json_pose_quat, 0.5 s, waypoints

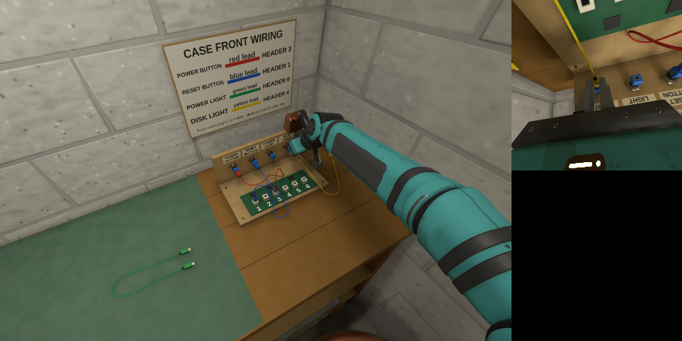R 777 45 97, 55 16 -82, -28 96 0, 11. Camera 161 283 658, 70 -10 -71, -19 -98 -5
{"arm": {"position": [0.777, 0.045, 0.097], "rotation": [0.300, -0.133, 0.944, 0.043], "gripper": 0.011}}

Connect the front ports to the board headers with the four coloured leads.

{"arm": {"position": [0.789, 0.048, 0.097], "gripper": 0.000}}
